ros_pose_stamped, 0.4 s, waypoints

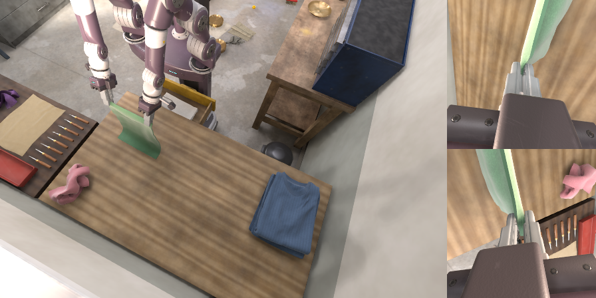R 435 -99 1066, 45 11 -89, 89 -3 45, 11. L 441 117 1066, 47 -9 -88, -88 -2 -47, 5. Base. Camera 715 559 1884, -35 -10 -93, -43 90 7
right_pose: {position: {x: 0.4346, y: -0.0989, z: 1.0658}, orientation: {x: 0.687, y: 0.686, z: 0.204, w: 0.125}}
right_gripper: {position: 0.0111}
left_pose: {position: {x: 0.4410, y: 0.1171, z: 1.0655}, orientation: {x: -0.685, y: 0.686, z: -0.202, w: 0.139}}
left_gripper: {position: 0.0046}
base: {forward: 0.0000, left: 0.0000, turn_left: 0.000}

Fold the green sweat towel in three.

right_pose: {position: {x: 0.4911, y: -0.0989, z: 1.1232}, orientation: {x: 0.679, y: 0.676, z: 0.239, w: 0.155}}
right_gripper: {position: 0.0071}
left_pose: {position: {x: 0.4960, y: 0.1179, z: 1.1235}, orientation: {x: -0.674, y: 0.678, z: -0.238, w: 0.170}}
left_gripper: {position: 0.0043}
base: {forward: 0.0002, left: 0.0000, turn_left: 0.000}
